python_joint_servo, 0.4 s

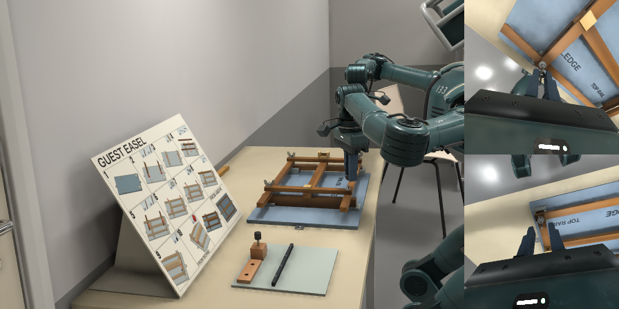R joints 103 29 -88 116 -76 92 -92, 353 -63 901, 0 0 -100, 0 100 0, 27. L joints 91 62 -79 128 -82 100 97, 346 228 882, 0 0 -100, 49 -87 0, 12. Torso joints 255. Base. Camera 214 1632 1323, 30 -92 -26, -95 -29 -6
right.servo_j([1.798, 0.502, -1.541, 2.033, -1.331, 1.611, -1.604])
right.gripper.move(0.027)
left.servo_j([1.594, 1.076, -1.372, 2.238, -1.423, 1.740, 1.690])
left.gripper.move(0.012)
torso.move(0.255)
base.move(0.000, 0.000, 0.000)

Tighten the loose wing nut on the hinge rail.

right.servo_j([1.798, 0.503, -1.541, 2.033, -1.331, 1.610, -1.603])
left.servo_j([1.582, 1.081, -1.379, 2.214, -1.442, 1.733, 1.659])
left.gripper.move(0.000)
